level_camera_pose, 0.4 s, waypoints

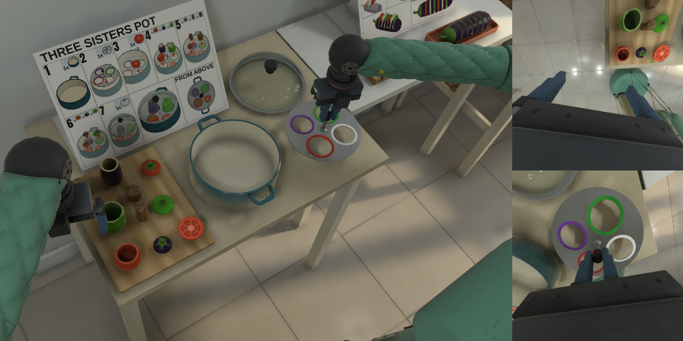R 285 1008 845, 0 100 0, 96 0 28, 17. L -241 859 414, 0 100 0, 96 0 28, 110. Base. Camera 1917, 9 83 55, 99 -10 0
R571752461500600500596500528017 L440715354500600500596500528110 B500500500

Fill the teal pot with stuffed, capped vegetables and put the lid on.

R560735452500600500596500528000 L440715353500600500596500528110
